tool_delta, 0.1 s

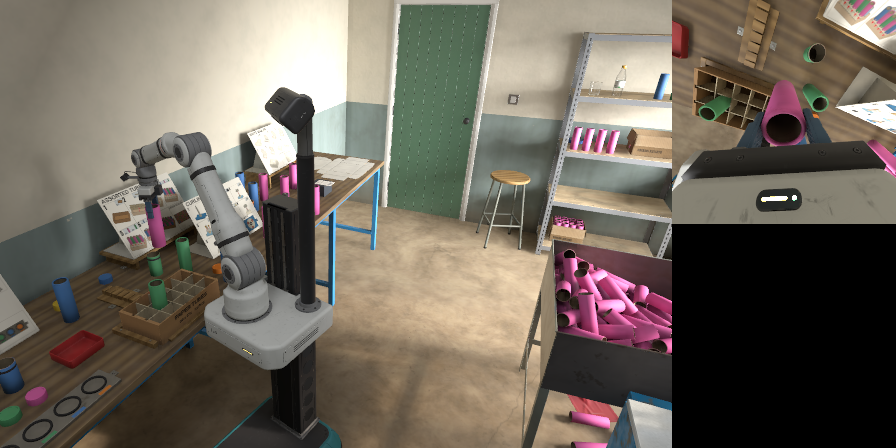R -715 703 1551, -1 100 1, -5 -1 100, 53. Base. Camera 1057, 1 43 90, 100 -1 0

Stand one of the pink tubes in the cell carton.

R495433497501499490498 B500500500
